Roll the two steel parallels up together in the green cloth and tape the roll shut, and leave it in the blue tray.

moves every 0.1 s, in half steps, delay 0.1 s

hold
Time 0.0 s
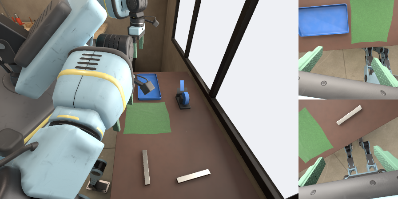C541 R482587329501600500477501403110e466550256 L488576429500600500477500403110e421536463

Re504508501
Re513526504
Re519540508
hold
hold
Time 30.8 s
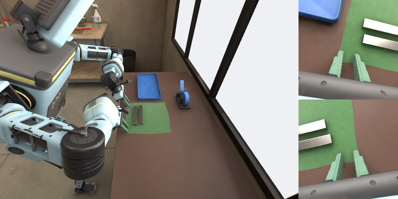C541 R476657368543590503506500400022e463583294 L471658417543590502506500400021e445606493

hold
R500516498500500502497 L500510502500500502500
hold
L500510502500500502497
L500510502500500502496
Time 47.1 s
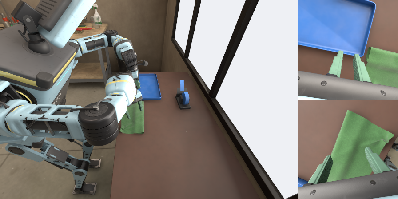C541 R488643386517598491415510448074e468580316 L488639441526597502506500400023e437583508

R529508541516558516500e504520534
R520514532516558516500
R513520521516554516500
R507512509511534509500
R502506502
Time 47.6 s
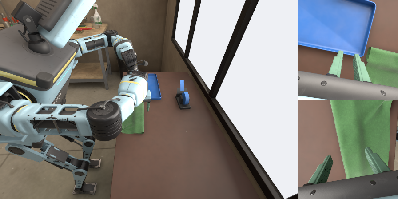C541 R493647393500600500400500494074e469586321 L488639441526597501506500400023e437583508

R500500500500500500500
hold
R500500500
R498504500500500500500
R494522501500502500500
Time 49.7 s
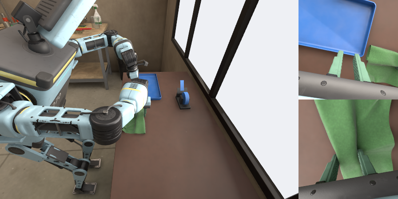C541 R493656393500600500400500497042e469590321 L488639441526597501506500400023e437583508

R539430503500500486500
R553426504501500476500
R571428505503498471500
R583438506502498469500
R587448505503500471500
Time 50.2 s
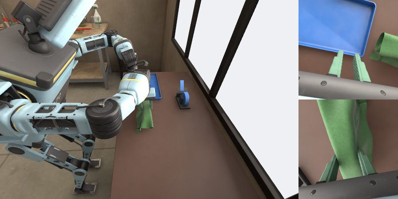C541 R506639394518598501402518495042e469580323 L488639441526597501506500400023e437583508

R587454505503500471500
R585476506502498482500
R575502505
R520530502499500504500
R460548499499500512500
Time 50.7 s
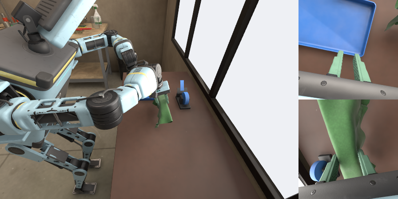C541 R528634395533594502406533495042e469581329 L488639441526597501506500400023e437583508

R427556495498498520500e502520480
R423556493499498528500e503524490
R431554496498500532500e500530498
R443554497498500532500e501534508
R460546499499500524500
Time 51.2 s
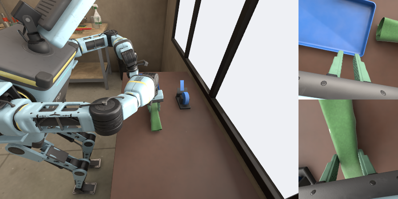C541 R511650394510599500401510494042e469588327 L488639441526597501506500400023e437583508

R474538499500500516522
R486518500
hold
hold
R500502500
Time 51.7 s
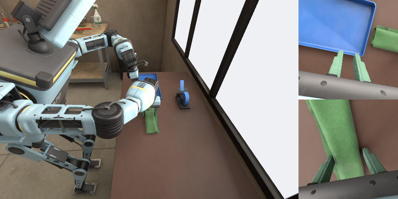C541 R506656394500600500400500494064e468591328 L488639441526597501506500400023e437583508

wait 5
R500500502
hold
hold
hold
R500474500
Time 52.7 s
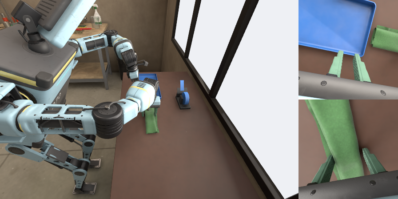C541 R506656394500600500400500494064e469592328 L488639441526597501506500400023e437583508

R502452498500496500500
R505452493500476500500
R509470489500452500500 L504502498
R518484480500442500500 L520508481501500506500e523496473
R523492473500440500460 L540514463499500512500e540500453
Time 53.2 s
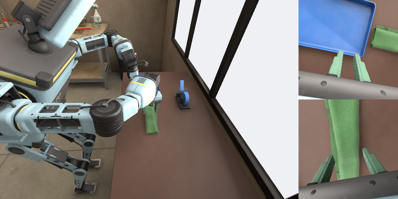C541 R508647392501600500406501466064e469587326 L489640440524597502506500400023e439583506

R526498469500440502500 L556518447498500514500e552504433
R526502469500440502500 L561524440498500514500
R525500471500440500500 L565522440500500514500
R525504471500438500500 L565524440500500514500
R525504471500438500500 L565524438499500512500
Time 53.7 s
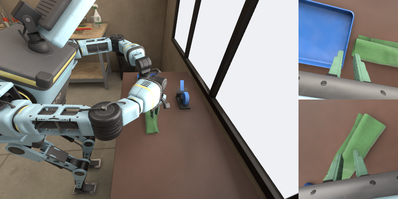C541 R515647384500600500439500421024e469587322 L506645424511599501506500400023e453586485

R523504471500440500500 L561528442499500512500
R521508473500440500500 L550532451498500512500
R519510477500440500500 L536534463498500512500
R512514486500440500500 L520524481
R507516491500444500500
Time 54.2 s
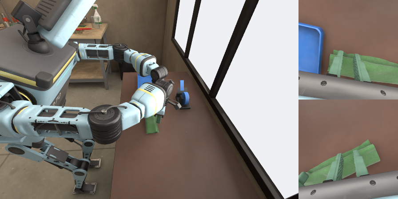C541 R520649378500600500490500400024e469589321 L517653413500600500506500400023e459591463

R501512496500464500500
L500500502500500500500
L500500500
hold
hold
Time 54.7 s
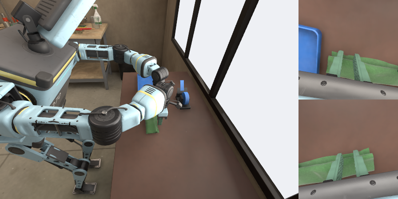C541 R520651377500600500506500400024e469590321 L517653413500600500506500400023e459591463

hold
R498514500 L498514500
R496528500 L496528500
R494528499 L492528501
R494520499 L492518499
R496516500 L494516499e500500502
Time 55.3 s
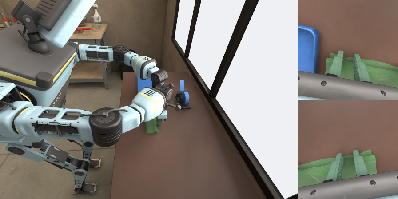C541 R519656377500600500506500400024e468592320 L516658413500600500506500400023e459594464

R498516500 L498516500
hold
L500510502
R500508500500500500494 L500510500500500500495
hold
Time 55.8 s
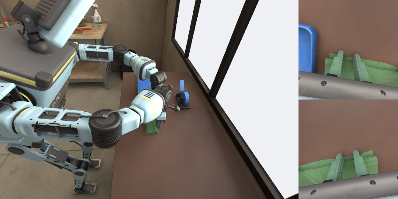C541 R519657377500600500506500400024e468593320 L516659413500600500506500400023e459594464

hold
L500510500502500502497
hold
L500510502500500500500
R500508500500500500494 L500510502500500500496
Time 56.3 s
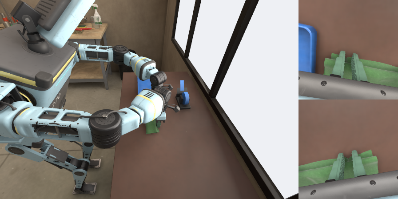C541 R519657377500600500506500400018e468593320 L516659413500600500506500400016e459594464

hold
R500508500
R500508500498500500496 L500510502500500500496
hold
R500508500500500500497 L500510502
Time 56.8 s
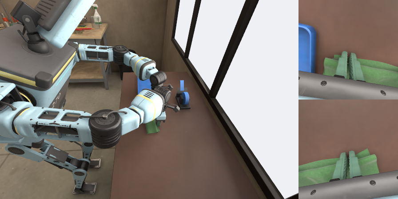C541 R519657378501600500506500400007e468593320 L516659413500600499506499400007e459594464

hold
R502508498498500502506
hold
hold
R500508498500500500500
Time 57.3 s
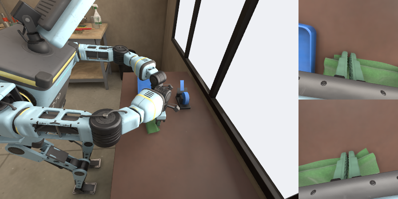C541 R519657378500600500506500400005e468593321 L516659413500600500506500400006e459594464

R500508498500500500495 L502510502500500502495
hold
L500510500
L500510500502500500500
hold
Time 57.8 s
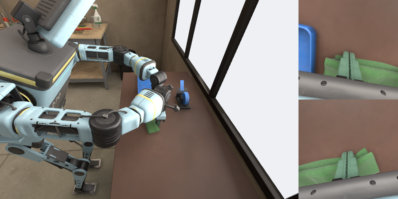C541 R518657378500600500506500400001e468593320 L516659413500600500506500400001e459594463

hold
R498488498500500484500 L498490500502500484500
R492470497500500468500 L492470501502500468500
R481462496503500461500 L482460500503500461500
R469470498503500461500 L472468499503500459500
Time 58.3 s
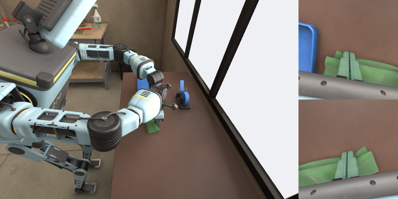C541 R517653378515599501506500400001e468589311 L515655413515599501506500400001e457590472

R465486496501500462500 L468486498503500461500
R463500497501500462500 L464502498503500461500
R459508497501500462500 L462508499503500461500
R457508497502500464500 L460508499502500464500e492502519
R457506497502500469500 L458506499502500468500
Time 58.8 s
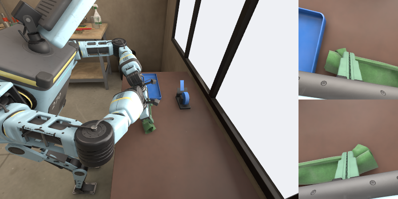C541 R508651377550587503506500400001e465588302 L505653412549587503506500400001e454589482

R457504497501500478500e497506492 L460502499501500476500
R459502497501500488500e500500496 L459502497501500488500
R459500497 L459502497
R461502495 L460504499
R465500496500500500500 L466500498
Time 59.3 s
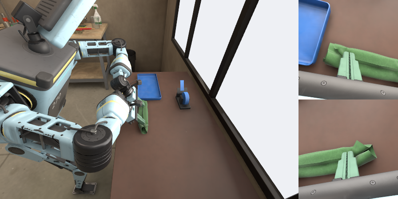C541 R496652376562579504506500400001e465589300 L494654411561579503506499400001e453590484

R478502499 L480502498
R492502499
hold
hold
hold
R500500500500500500523 L498500500502500500523
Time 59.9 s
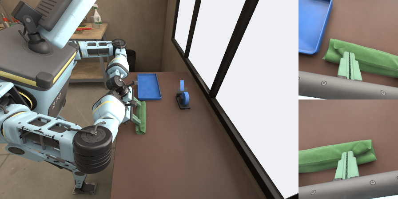C541 R493652376562579504506500400001e465589300 L490654411561579503506499400001e453591484

hold
L500500500
hold
hold
hold
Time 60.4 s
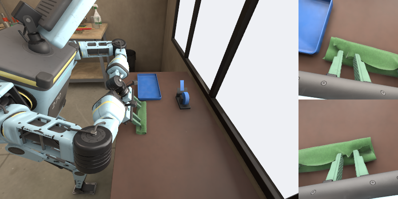C541 R493652376562579504506500400024e465589300 L490654411561579504506500400024e453591484

R500492500 L500492500
R500484500 L500482500
R500480500 L500474500e500480500
R500480500 L500472500e500476500
R500476500 L500470500
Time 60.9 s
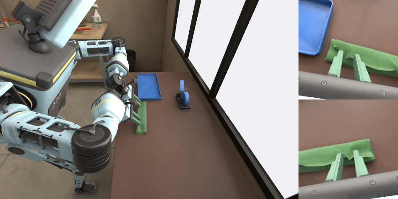C541 R493648376562579504506500400024e465587300 L490649411561579504506500400024e453587484

R500478500 L500472500
R500486500
L500494500
hold
hold
B500501497
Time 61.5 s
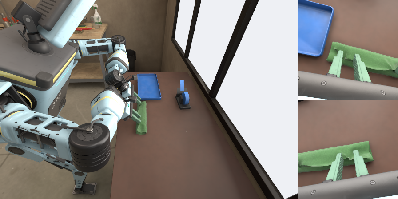C541 R493645376562579504506500400024e465585299 L490645411561579504506500400024e453585484

B499505490
B498511478
B498518467
B497523456
B497527448
